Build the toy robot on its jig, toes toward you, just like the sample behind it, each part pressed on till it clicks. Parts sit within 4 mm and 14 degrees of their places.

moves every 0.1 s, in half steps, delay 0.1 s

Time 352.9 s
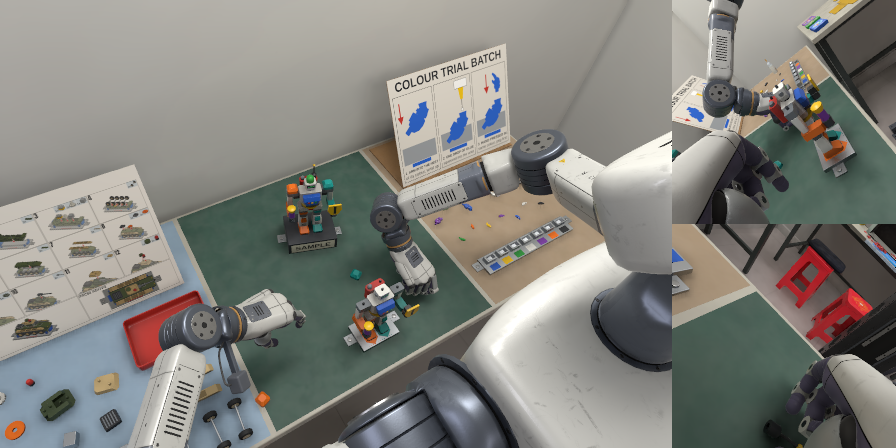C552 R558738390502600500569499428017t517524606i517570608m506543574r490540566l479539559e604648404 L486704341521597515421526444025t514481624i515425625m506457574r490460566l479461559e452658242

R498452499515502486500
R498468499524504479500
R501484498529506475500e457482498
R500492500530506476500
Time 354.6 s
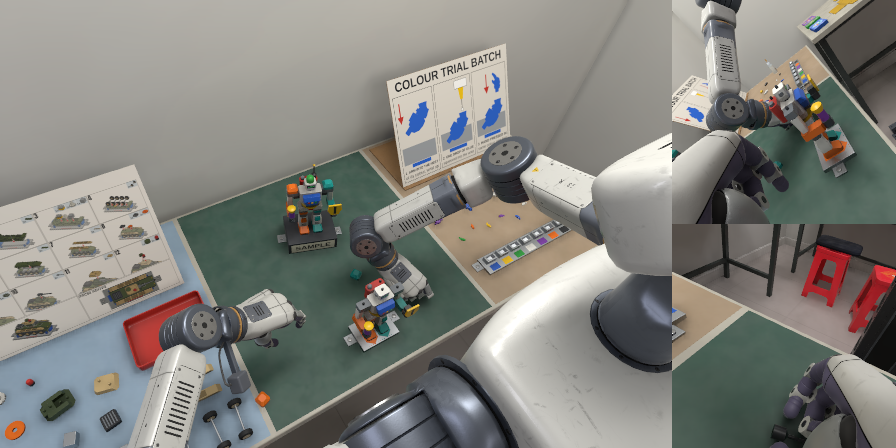C552 R559741391530590531565504424011t518528606i518565608m506543574r490540566l479539559e589650399 L486704341521597515421526444025t514481624i515425625m506457574r490460566l479461559e452659242

R500510500t500501500i500499500
R500506500t500500499i500498500
Rt500504499i501495499m500500497r500500497l500500498
Rt500506498i501493498
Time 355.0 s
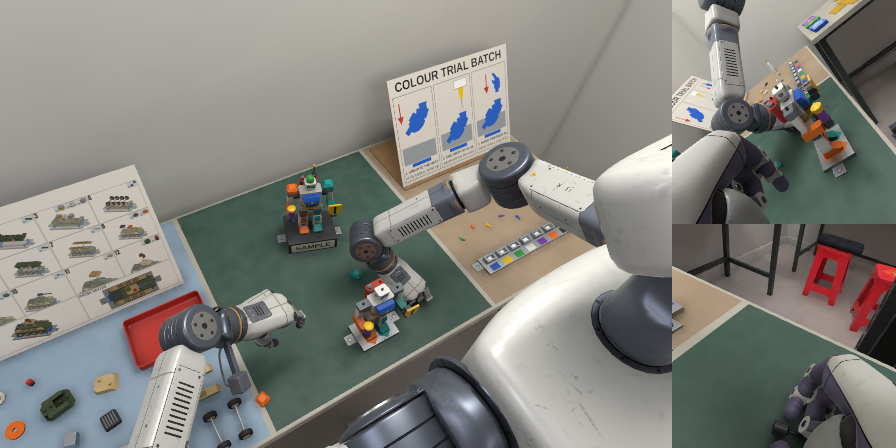C552 R559743391530590531566504425010t517529606i518564607m506543574r490540566l479539559e588651398 L486703341521597515421526444025t514481624i515425625m506457574r490460566l479461559e452658242

Rt500500501i499502501m500500501r500500501l500500501
Rt500502502i500498503
Rt500502502i500498503
hold
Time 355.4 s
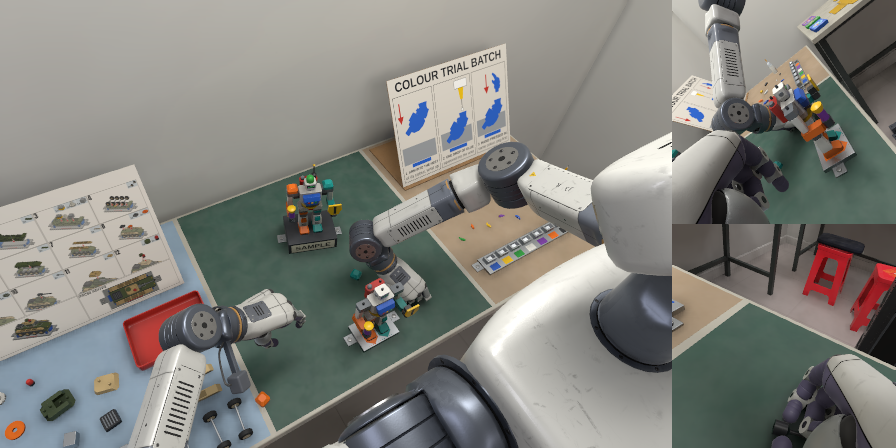C552 R559743391530590531566504425004t518532606i518560606m506543574r490540566l478539559e588651398 L486704341521597515421526444025t514481624i515425625m506457574r490460566l479461559e452659242

Ri500496501
Rt500501498i500498499
Rt501506496i501495497m500500497r500500497l500500498
Rt501510495i502492495l501500497
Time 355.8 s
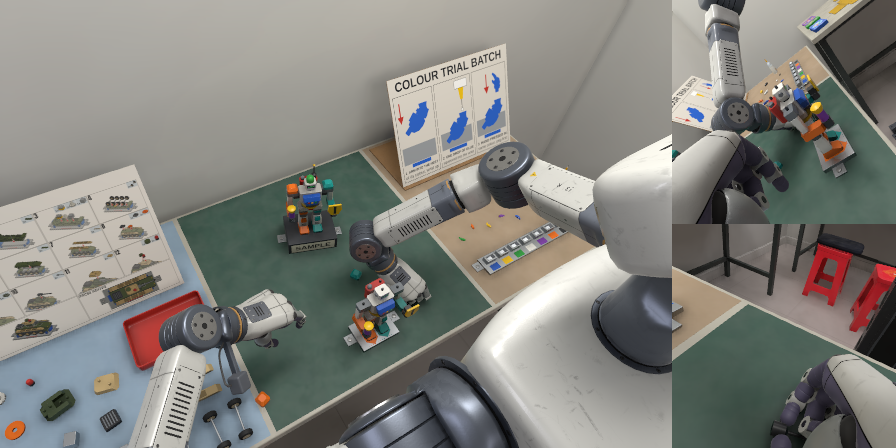C552 R559743391530590531566504425002t518534607i519558608m506543574r490540566l478539560e588651399 L486704341521597515421526444025t514481624i515425625m506457574r490460566l479461559e452659242

Ri501492496m500500497r500500497
Rt501509496i501491496m500500497r500500497l501501497
Rt501509496m500500497r500500497
Rm500500497r500500497l500500498
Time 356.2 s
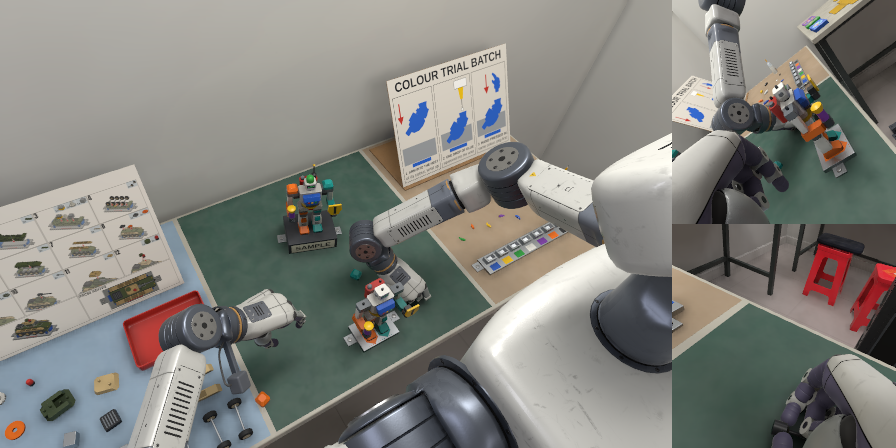C552 R559743391530590531566504425000t518535605i519557606m507543570r490540563l479540556e588651398 L486704341521597515421526444025t514481624i515425625m506457574r490460566l479461559e452659242

Rm500500497r500501497l500500498
hold
R499502502m500500497r500501497l500501498
R499490502
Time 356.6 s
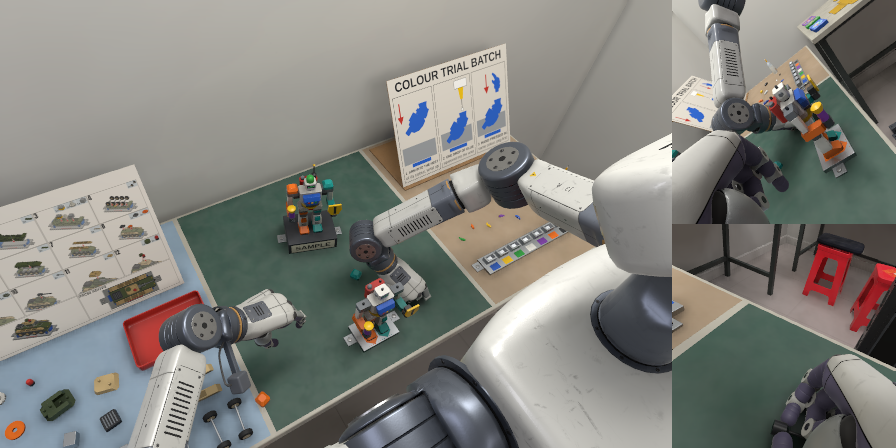C552 R559743391530590531566504425000t518536605i519557606m507543567r490541559l479540554e588651398 L486704341521597515421526444025t514481624i515425625m506457574r490460566l479461559e452659242

R499476502e501478510
R500456500499500502500t501507496i502492496m500501498r500501499l500501498
R498438499494500506500t500504498i501496498r500501499
R494426494485500514500t500503499r500501499
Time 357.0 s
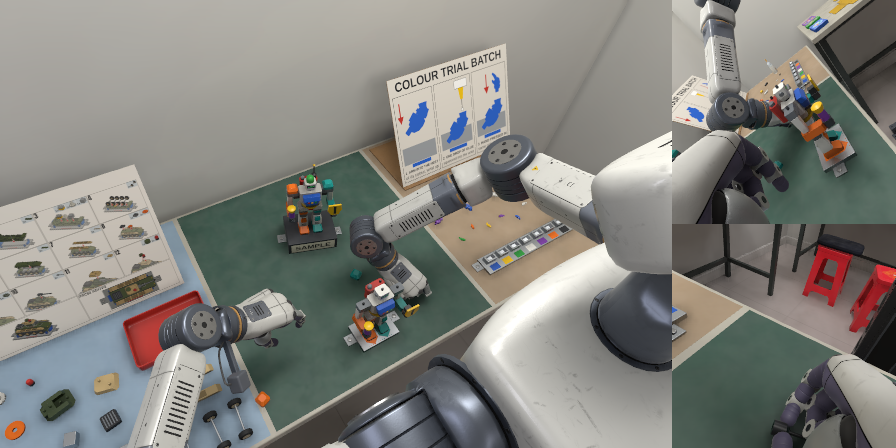C552 R559738391530590531566505425000t518536606i519557607m507544564r490541557l478541552e589647401 L486704341521597515421526444025t514481624i515425625m506457574r490460566l479461559e452658242

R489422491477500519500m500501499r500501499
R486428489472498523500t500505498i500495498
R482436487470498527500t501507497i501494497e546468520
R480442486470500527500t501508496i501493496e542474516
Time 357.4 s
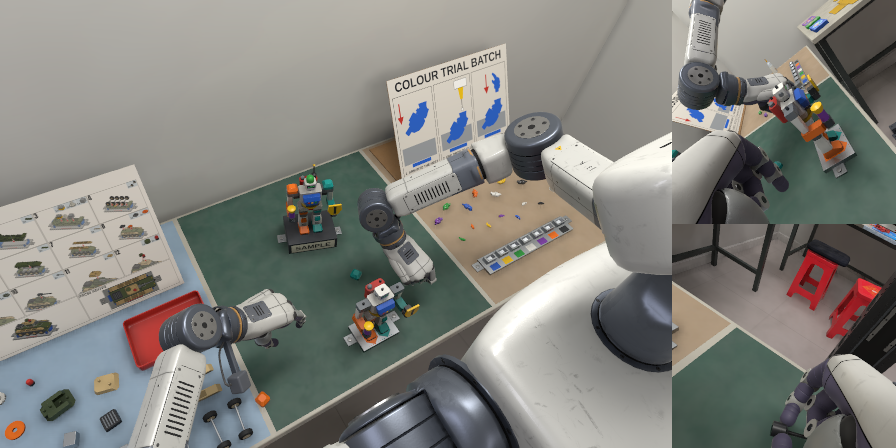C552 R556722389517597518566502425001t518535606i519557607m507545563r490542556l478542551e599639407 L486704341521597515421526444025t514481624i515425625m506457574r490460566l479461559e452658242

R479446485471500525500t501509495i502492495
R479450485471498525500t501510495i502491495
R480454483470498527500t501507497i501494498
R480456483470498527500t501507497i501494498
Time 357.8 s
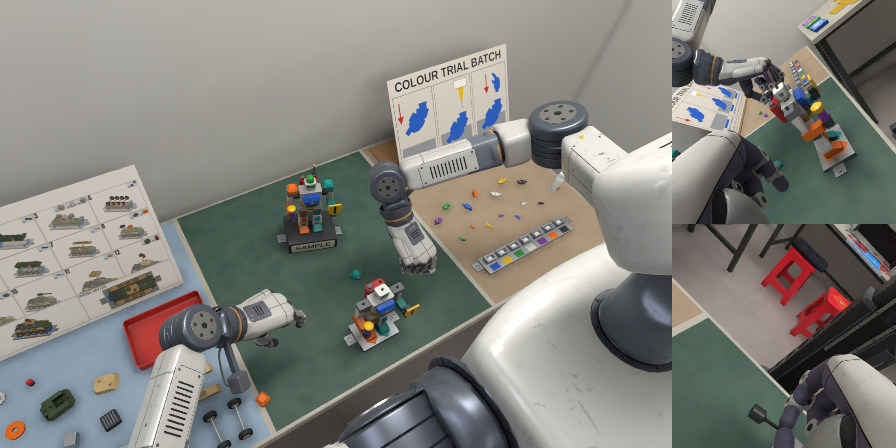C552 R551710385497600496566499425000t518539604i520553605m507545562r490542556l478542551e608635409 L486704341521597515421526444025t514481624i515425625m506457574r490460566l479461559e452658242

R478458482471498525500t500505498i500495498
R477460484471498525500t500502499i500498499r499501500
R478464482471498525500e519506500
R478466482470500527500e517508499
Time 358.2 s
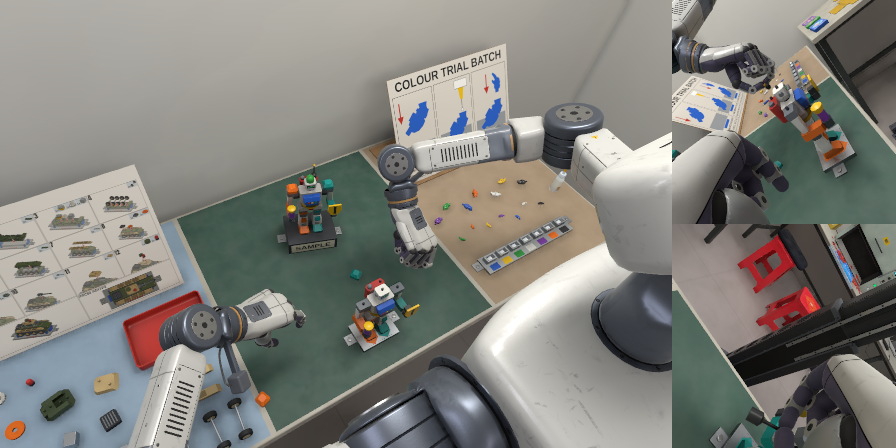C552 R546701380479595475568496427000t518539605i519552606m507545562r490543556l478542551e614636409 L486704341521597515421526444025t514481624i515425625m506457574r490460566l479461559e452658242

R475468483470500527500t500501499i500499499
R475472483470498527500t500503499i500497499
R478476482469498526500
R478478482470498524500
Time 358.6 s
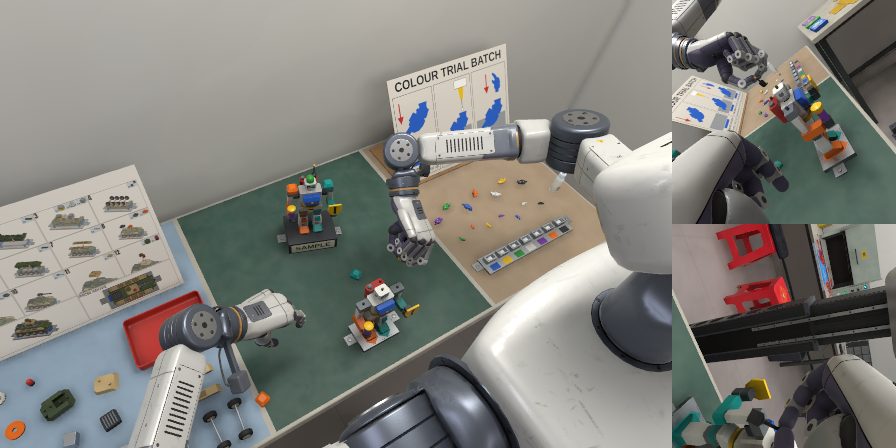C552 R541694376463583458569494428000t518539605i519553606m507545562r489543556l478542551e617639409 L486704341521597515421526444025t514481624i515425625m506457574r490460566l479461559e452658242

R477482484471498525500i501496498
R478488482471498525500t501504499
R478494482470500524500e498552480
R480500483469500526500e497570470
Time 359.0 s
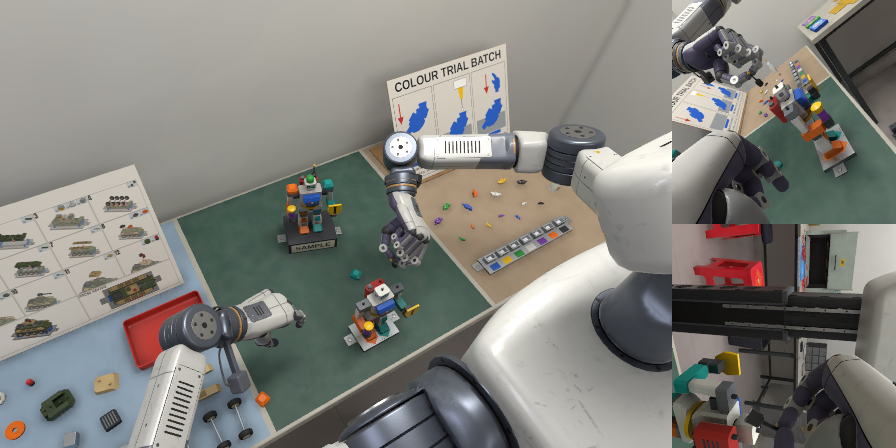C552 R535689371449561439572491431000t518539605i519552607m507545562r489543556l478542551e617646406 L486704341521597515421526444025t514481624i515425625m506457574r490460566l479461559e452658242

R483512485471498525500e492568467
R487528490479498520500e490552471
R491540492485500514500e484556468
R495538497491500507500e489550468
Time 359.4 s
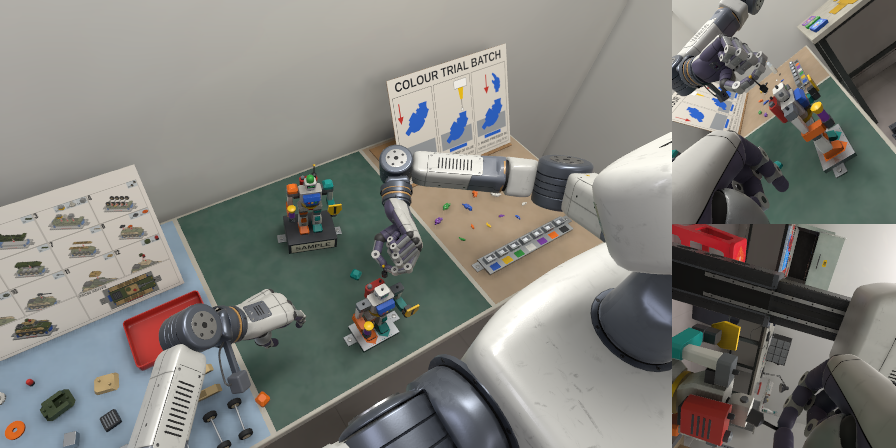C552 R531690368441538428574490434000t518540606i520552607m507545562r489543556l478542551e616659400 L486704341521597515421526444025t514481624i515425625m506457574r490460566l479461559e452658242

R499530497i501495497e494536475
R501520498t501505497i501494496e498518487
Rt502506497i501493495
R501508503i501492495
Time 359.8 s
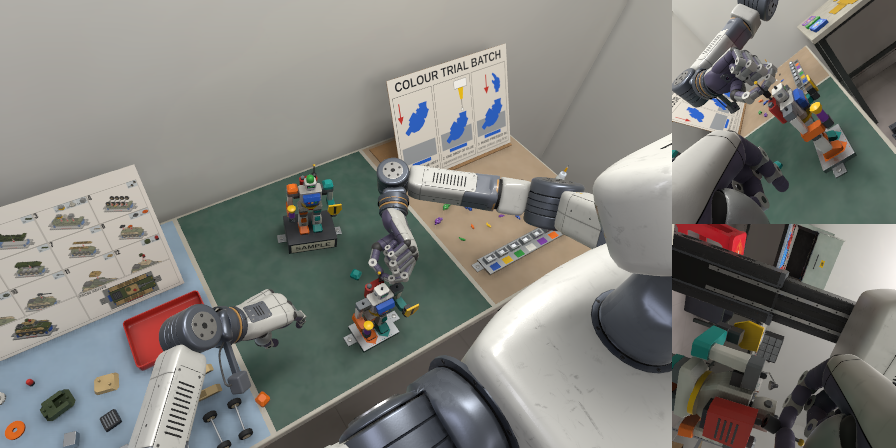C552 R530695367440533427575490434000t517540605i520553608m507545562r489543556l478542551e614666395 L486704341521597515421526444025t514481624i515425625m506457574r490460566l479461559e452658242

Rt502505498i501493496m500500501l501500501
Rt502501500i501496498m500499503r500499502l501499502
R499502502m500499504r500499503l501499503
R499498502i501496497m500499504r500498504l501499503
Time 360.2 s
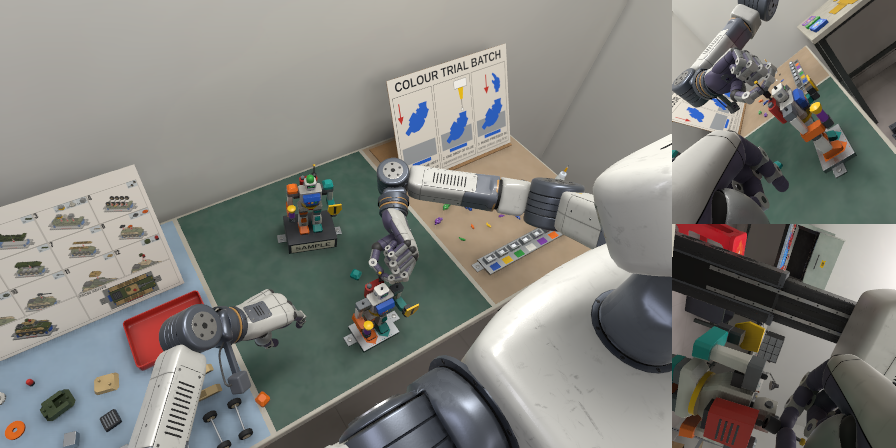C552 R530695367440533427575490434000t516540605i519553607m507545563r489543557l478542551e614666395 L486704341521597515421526444025t514481624i515425625m506457574r490460566l479461559e452658242

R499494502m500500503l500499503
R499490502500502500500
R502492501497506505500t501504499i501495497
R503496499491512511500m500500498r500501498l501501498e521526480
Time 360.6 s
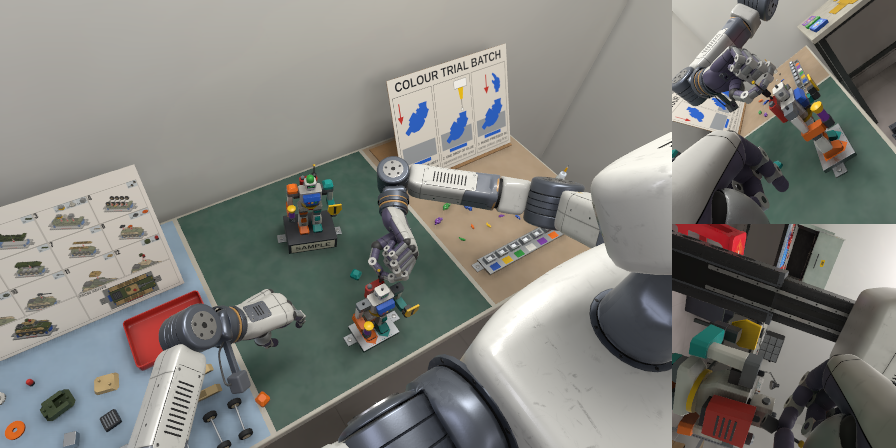C552 R530694368440533427574490434000t518539606i519553607m507544568r490541561l478540555e614666395 L486704341521597515421526444025t514481624i515425625m506457574r490460566l479461559e452658242

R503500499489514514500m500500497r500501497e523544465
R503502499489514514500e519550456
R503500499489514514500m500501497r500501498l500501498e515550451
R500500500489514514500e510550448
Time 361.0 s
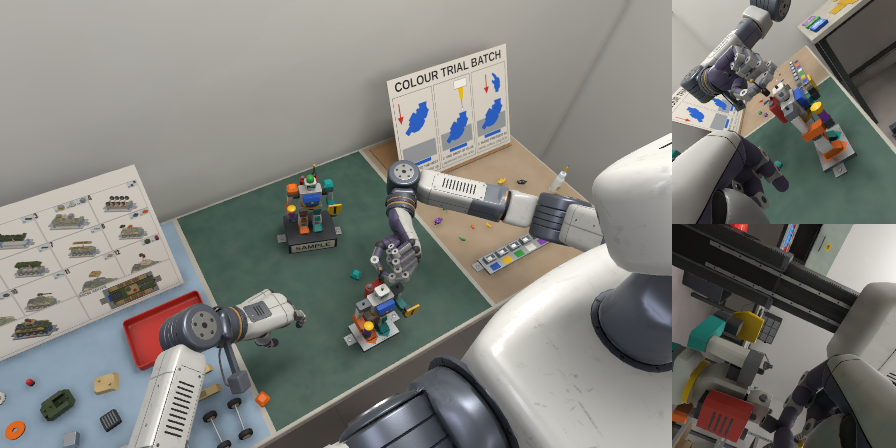C552 R530693368431523431569492428000t518540606i520553608m507544565r490542558l479541553e619674389 L486704341521597515421526444025t514481624i515425625m506457574r490460566l479461559e452658242

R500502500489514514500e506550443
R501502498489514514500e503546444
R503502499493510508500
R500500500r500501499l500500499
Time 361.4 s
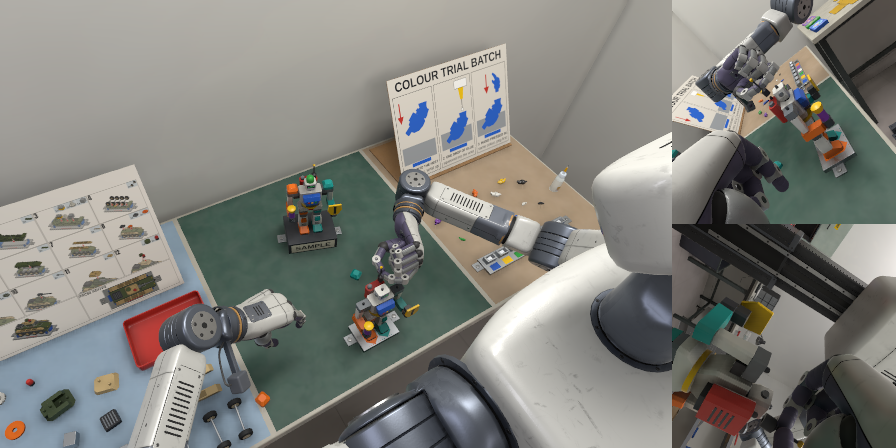C552 R530693368423511437563493422000t518540606i520553608m507545563r490543557l478542552e620684378 L486704341521597515421526444025t514481624i515425625m506457574r490460566l479461559e452658242

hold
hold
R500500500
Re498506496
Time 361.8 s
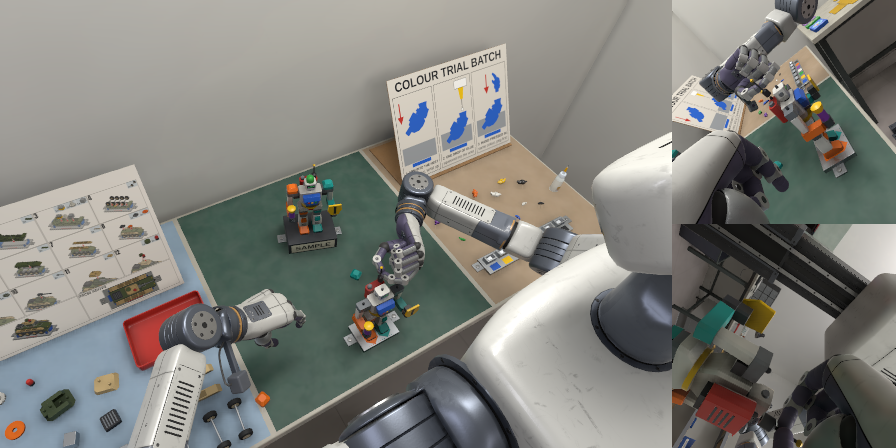C552 R530693368421508439560492421000t518540606i520553607m507545563r490543556l478542551e621685377 L486704341521597515421526444025t514481624i515425625m506457574r490460566l479461559e452658242

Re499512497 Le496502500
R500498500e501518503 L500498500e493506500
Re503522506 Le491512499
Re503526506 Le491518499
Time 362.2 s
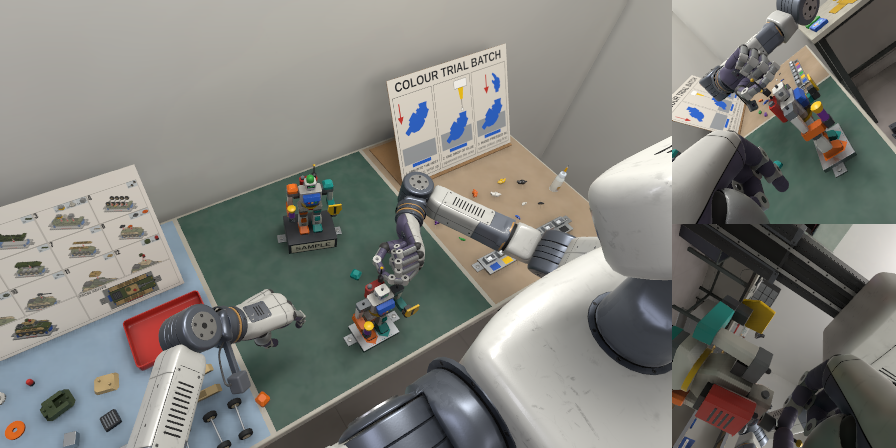C552 R530693368421508439560492421000t518540606i520553607m507545563r490543556l478542551e621687376 L486704341521597515421526444025t514481624i515425625m506457574r490460566l479461559e452659242

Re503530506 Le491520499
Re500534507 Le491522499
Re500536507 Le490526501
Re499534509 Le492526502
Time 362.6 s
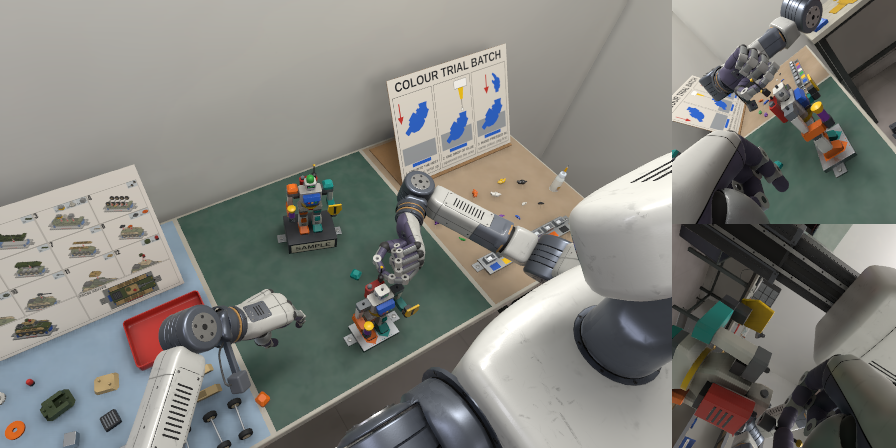C552 R530693368421509439560493421000t518540606i520553607m507545563r490543556l478542551e621693378 L486703341521597515421526444025t514481624i515425625m506457574r490460566l479461559e450663242

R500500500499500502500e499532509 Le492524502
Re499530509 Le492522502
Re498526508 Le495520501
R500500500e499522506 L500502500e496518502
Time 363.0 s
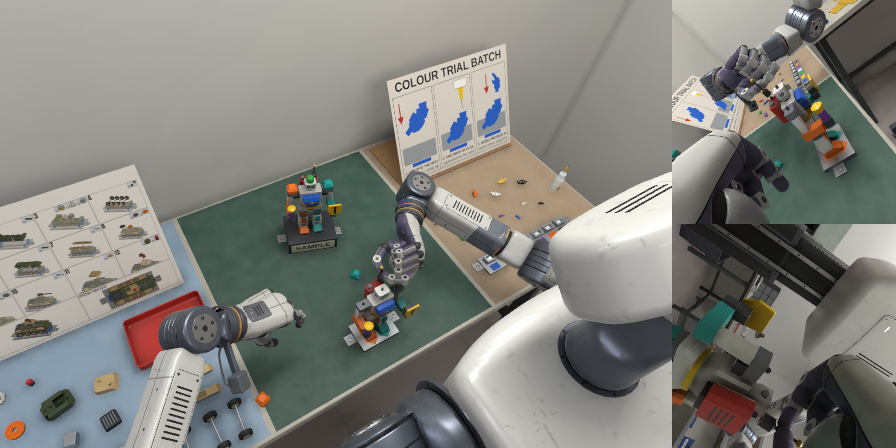C552 R530693368421508439560493421000t518540606i520553607m507545563r490543556l478542551e621700380 L486703341521597515421526444025t514481624i515425625m506457574r490460566l479461559e448668242

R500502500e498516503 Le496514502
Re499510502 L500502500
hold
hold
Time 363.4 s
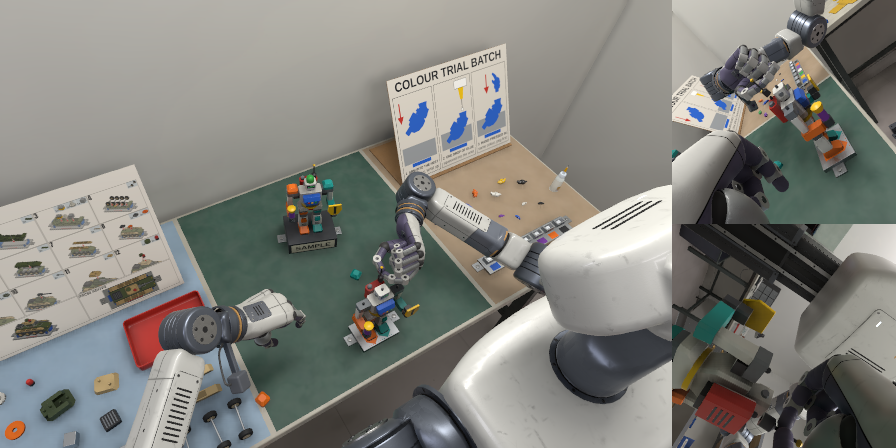C552 R530693368421508439560493421000t518540606i520553607m507545563r490543556l478542551e621704381 L486704341521597515421526444025t514481624i515425625m506457574r490460566l479461559e447671243

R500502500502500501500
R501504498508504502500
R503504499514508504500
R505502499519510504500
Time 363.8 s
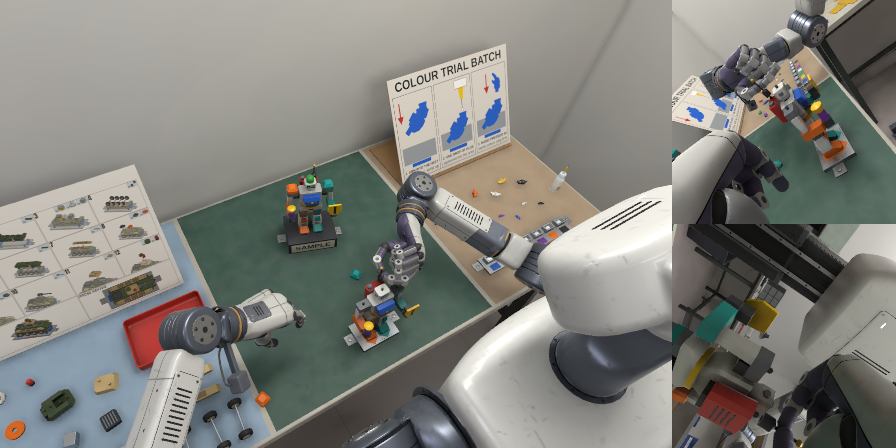C552 R530693368420509441559496419000t518540606i520553607m507545563r490543556l478542551e622704381 L486704341521597515421526444025t514481624i515425625m506457574r490460566l479461559e447671243

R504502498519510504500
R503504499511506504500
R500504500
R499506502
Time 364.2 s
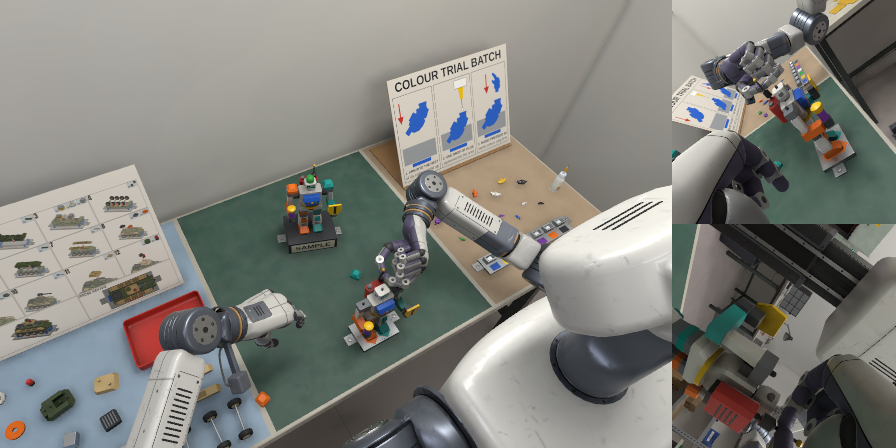C552 R531694368416513447554506416000t518540606i520553607m507545563r490543556l478542551e626704380 L486704341521597515421526444025t514481624i515425625m506457574r490460566l479461559e447671243

R500508500
R500508500
R500506500
hold
